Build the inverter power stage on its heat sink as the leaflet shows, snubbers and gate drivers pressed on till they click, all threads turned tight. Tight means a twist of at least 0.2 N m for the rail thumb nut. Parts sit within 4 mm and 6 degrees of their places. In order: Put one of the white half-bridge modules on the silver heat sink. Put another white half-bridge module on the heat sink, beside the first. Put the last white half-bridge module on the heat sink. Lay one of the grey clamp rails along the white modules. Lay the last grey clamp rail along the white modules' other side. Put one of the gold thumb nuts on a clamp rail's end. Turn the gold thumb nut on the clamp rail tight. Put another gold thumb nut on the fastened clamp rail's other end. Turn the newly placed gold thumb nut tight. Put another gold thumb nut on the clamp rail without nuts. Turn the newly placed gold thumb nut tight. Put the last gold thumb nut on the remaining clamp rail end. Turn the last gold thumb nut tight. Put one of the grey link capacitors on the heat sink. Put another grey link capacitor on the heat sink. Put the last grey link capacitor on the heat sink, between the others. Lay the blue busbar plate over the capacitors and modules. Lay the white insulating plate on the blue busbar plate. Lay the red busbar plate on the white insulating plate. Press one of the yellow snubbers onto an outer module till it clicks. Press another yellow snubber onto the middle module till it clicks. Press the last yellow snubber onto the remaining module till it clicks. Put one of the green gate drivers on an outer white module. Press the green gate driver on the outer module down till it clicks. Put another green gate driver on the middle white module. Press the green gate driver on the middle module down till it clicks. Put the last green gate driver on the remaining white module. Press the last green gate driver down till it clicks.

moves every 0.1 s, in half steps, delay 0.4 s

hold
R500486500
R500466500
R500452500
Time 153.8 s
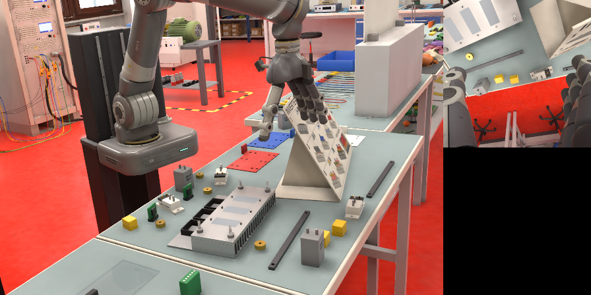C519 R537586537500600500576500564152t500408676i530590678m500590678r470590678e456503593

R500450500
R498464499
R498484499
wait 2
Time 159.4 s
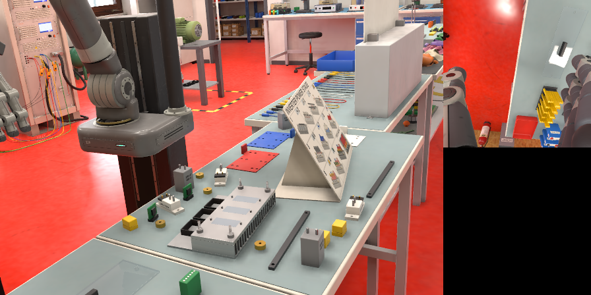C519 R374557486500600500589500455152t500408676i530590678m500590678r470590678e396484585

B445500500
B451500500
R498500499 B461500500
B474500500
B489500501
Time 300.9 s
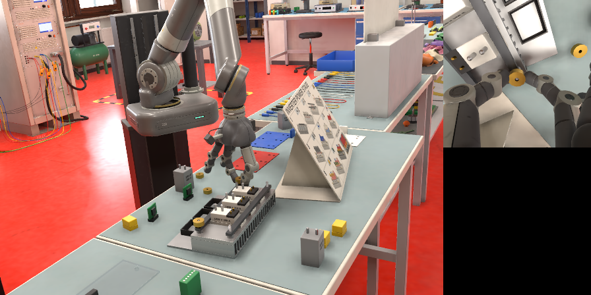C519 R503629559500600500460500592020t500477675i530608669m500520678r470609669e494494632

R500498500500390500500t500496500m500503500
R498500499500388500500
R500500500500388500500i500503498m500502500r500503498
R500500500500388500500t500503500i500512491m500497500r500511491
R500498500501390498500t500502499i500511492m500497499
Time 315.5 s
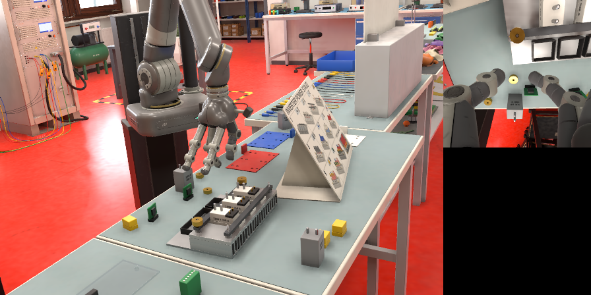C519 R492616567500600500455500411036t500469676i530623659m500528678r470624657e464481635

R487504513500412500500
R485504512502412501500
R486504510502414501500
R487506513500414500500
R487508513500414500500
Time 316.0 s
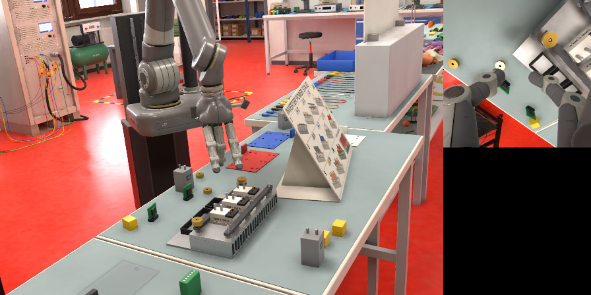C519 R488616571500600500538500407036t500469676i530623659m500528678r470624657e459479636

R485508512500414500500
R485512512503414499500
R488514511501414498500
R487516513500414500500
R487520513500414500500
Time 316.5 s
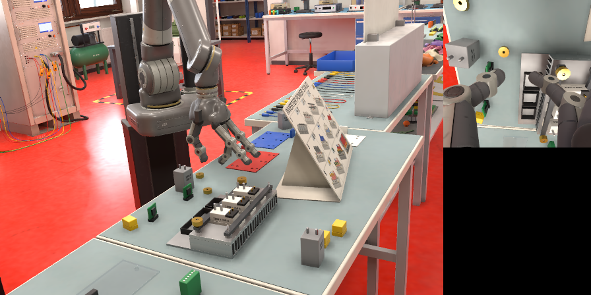C519 R484618574499600500594501467036t500469676i530623659m500528678r470624657e456479637

R488526511500414500500
R485536512500416500500
R488544511500424500500
R492550509500444500500
R495548504500466500500
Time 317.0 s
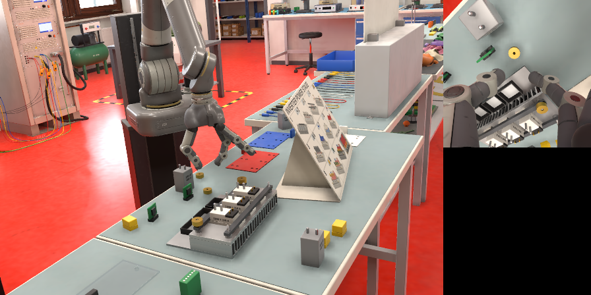C519 R481624577500600500587500549036t500469676i530623659m500528678r470624657e454479635

R496526502500486500500
R499506502
hold
hold
hold
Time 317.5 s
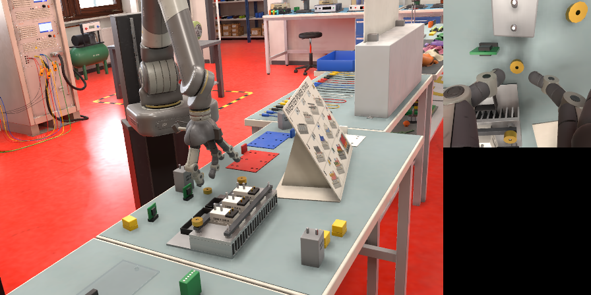C519 R479635579499600500556500583036t500469676i530623659m500528678r470624657e455482626

hold
R498500499
R498502499
hold
hold
R500520500500498500500t500501500i500502498m500499500
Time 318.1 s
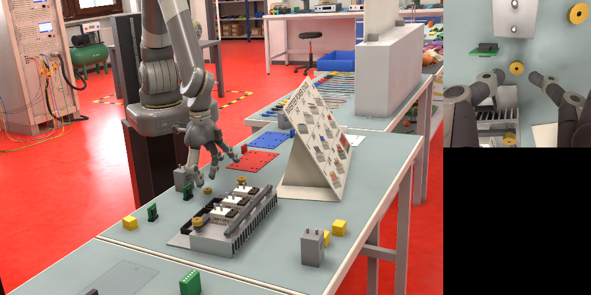C519 R479635579499600500557500582036t500469676i530623659m500528678r470624657e455482626

R500538500501496498500i500503497
R501542498
R500534500
R501518503
hold
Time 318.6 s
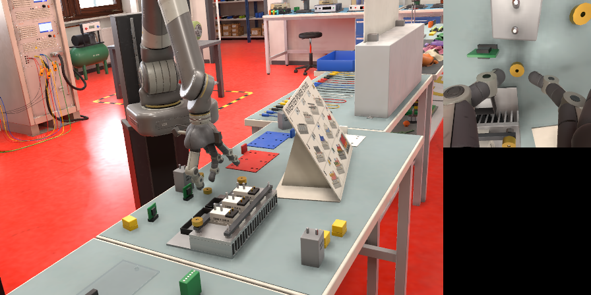C519 R479640579500600501556500583035t500470676i530622659m500528678r470624657e457484622

R500504500500500500500t500505500i500502498m500496500
hold
Rm500496500
R501504503t500505500m500496500
Rt500505500m500496500
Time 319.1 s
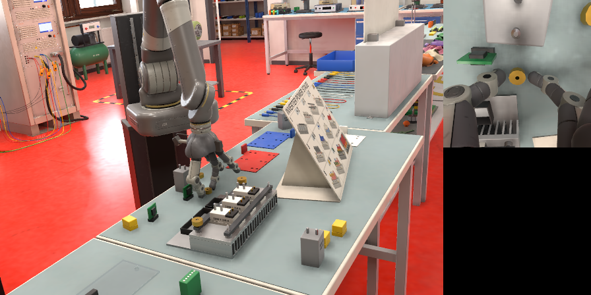C519 R479644579500600500556500583033t500471676i530622659m500527678r470624657e458486618

Rt500505500m500496500
Rt500502499m500497499
Rt500507497i500500499m500489496r500497503
Rt500512495i500496503m500481492r500493506
Rt500514495i500493505m500479492r500493506
Ri500494504r500492506
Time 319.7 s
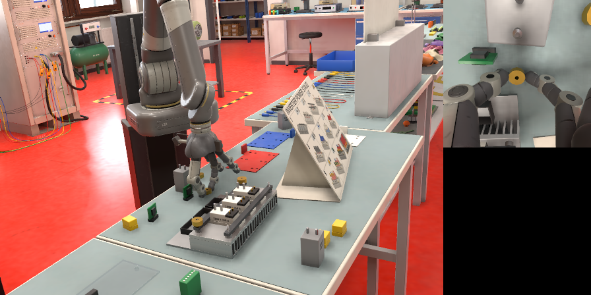C519 R478643579500600499556501583024t500475676i530622660m500522678r470624657e458486618

Ri500497502r500492506
Ri500499500r500492506
Rr500492505
Rr500493504
R506490502501504498500i500504497r500495503
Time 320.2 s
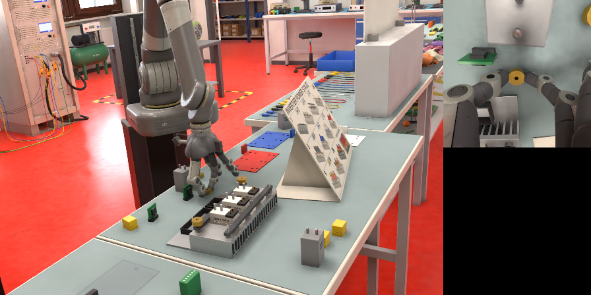C519 R478644579500600500556501583021t500476675i530607671m500520677r470614666e458486618

R514464497501512498500r500493504e499484533
R529438481500532500500e505480547
R550424459502558501500
R562426436502578501500
R566432419500586500500r500498501
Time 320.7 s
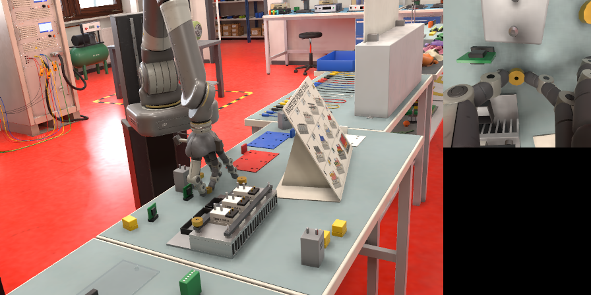C519 R480640578500600500559500581021t500476675i530602674m500520677r470604672e458485621

R572444414499588502500
R580454414501586503500
R592472424500578500500
R603496447498566499500
R593518473500546500500
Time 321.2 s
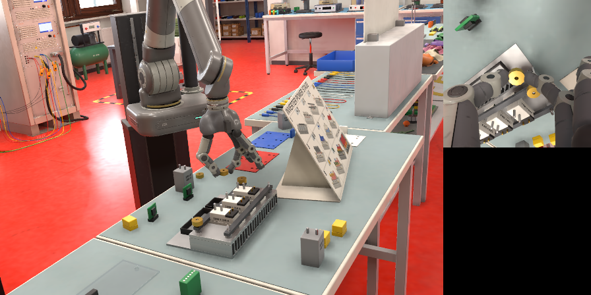C519 R497621561499600500598501521021t500476675i530602674m500520677r470599675e465484625

R565536496500522500500
R534534503
R509516504
hold
R499500502498500499500
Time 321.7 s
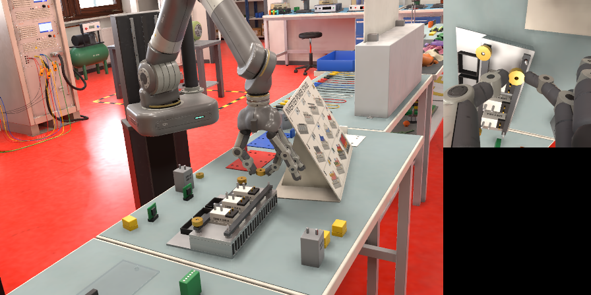C519 R521622548498600502595502468021t500476675i530602674m500520677r470599675e481494616

hold
hold
R501500503
R502502504
hold
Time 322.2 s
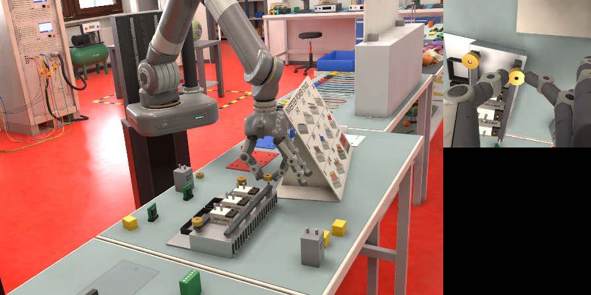C519 R522624549499600501595501468021t500476675i530602674m500520677r470599675e482495616

hold
hold
R500502500
hold
R499504502
R497506501
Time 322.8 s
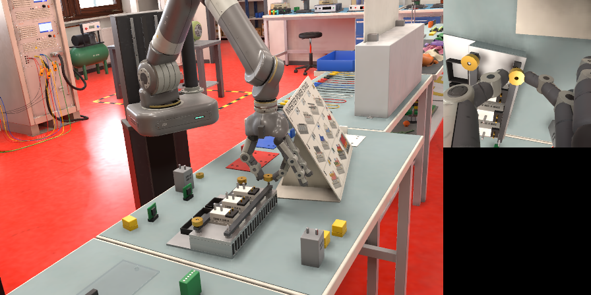C519 R522624549499600501595501468021t500476675i530602674m500520677r470599675e482495616

R500508500
R500508500
R500500500
R498494499
hold
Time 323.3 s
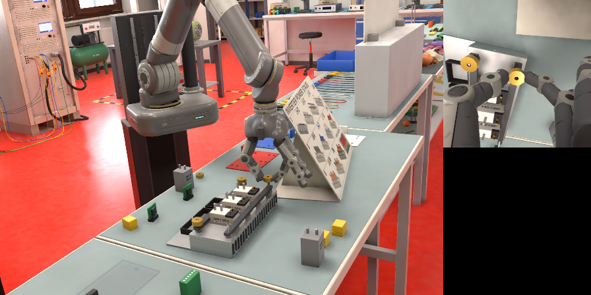C519 R522625550499600501595501468021t500476675i530602674m500520677r470599675e482495616

hold
hold
hold
R500494500
R500488500
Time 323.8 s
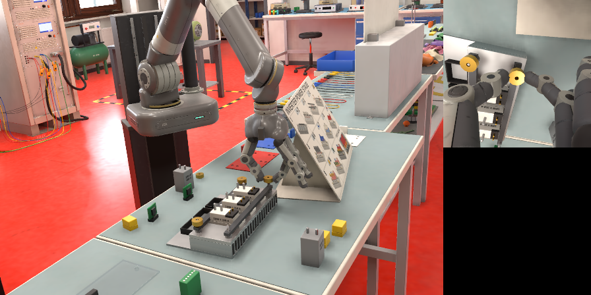C519 R522625549499600501595501468021t500476675i530602674m500521677r470599675e482495616

hold
hold
hold
hold
hold
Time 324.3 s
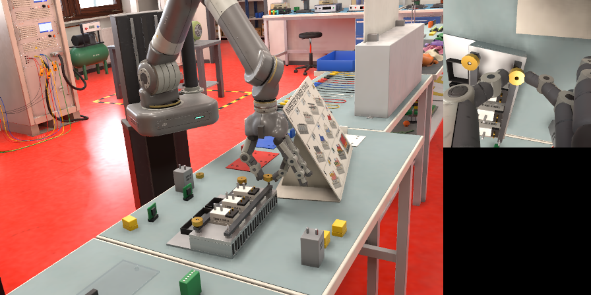C519 R522624549499600500595501468021t500476675i530602674m500520677r470599675e482495616

R499502502
R499504502
R500506500
R500508500
R500508500
R500508500
